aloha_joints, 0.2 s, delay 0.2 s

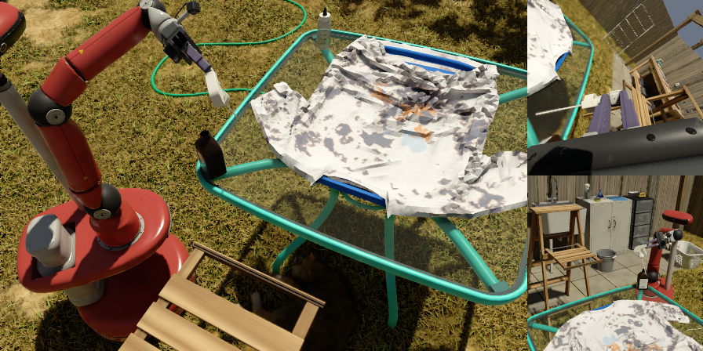R joints 2 -4 21 78 -71 88 10, 473 -64 1061, 43 -86 -29, -28 -43 86, 16. Torso joints 185. Camera 413 -899 1633, 13 63 -77, 96 -28 -7
[0.026, -0.062, 0.370, 1.367, -1.233, 1.538, 0.173, 0.14, 0.185]

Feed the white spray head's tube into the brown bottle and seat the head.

[-0.021, -0.099, 0.441, 1.472, -1.397, 1.632, -0.005, 0.00, 0.185]
